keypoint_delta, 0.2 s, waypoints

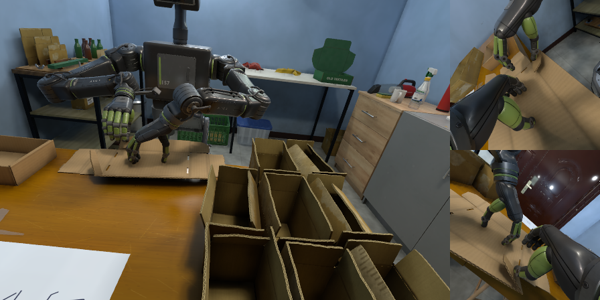R -279 330 653, 7 89 -45, 17 -46 -87, 52, tips 15 11 124, 21 78 125, 4 78 125, -12 78 122, -28 80 109. L -185 367 611, 0 100 -1, 100 0 5, 64, tips 12 -10 124, 21 -88 125, 4 -88 125, -12 -90 122, -27 -91 108. Base. Camera 384, 5 46 89, 99 -11 0

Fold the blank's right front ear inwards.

R501502498500497496498501504t501502500i500500500m500500500r500500500l500500500 L503515501506499503497500502t503504501i500500500m501500501r500500500l500500500 B500500500
